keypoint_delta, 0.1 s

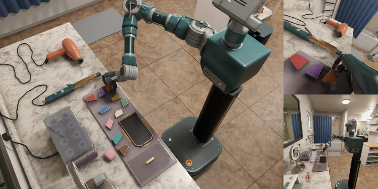R -169 1029 748, -22 96 -17, -62 -1 78, 27, tips 17 19 107, 16 77 108, 7 43 65, -10 41 58, -22 41 53. Base. Camera 1047, 1 82 57, 100 -1 0

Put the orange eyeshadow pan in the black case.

R502480496490500513509500490t500514496i502485495m500500498r500500500l500500499 B500500500
